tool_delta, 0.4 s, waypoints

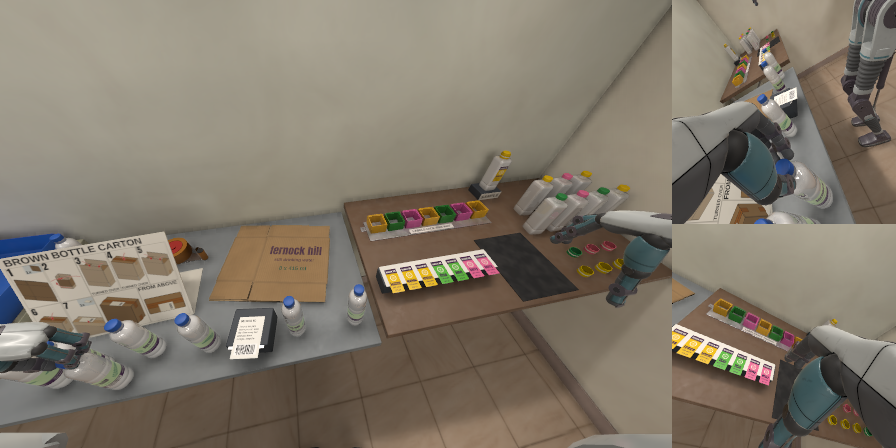R 506 380 257, 0 100 0, 0 0 100, 119, tips 21 -14 152, 30 130 154, 6 130 155. L -604 563 128, 0 100 0, -93 0 -36, 22, tips 21 -36 153, 34 -78 155, 8 -80 155. Base. Head 0 46. Camera 1532, 0 72 70, 100 0 0

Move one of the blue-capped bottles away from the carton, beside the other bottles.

R500500499 L500499493500500500525t501515500i499488500m501489500 B500500500
